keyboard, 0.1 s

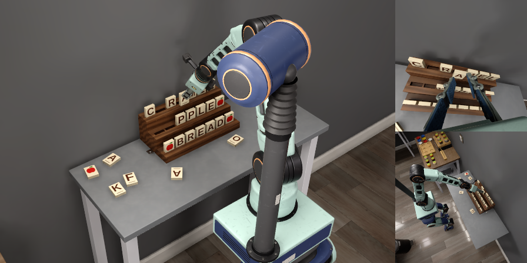R -26 1041 1556, -28 75 60, 51 -41 75, 34. Base. Camera 1245, 0 62 78, 100 0 0

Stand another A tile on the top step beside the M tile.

> a3 r3 w4 k3 q5 l7 x8
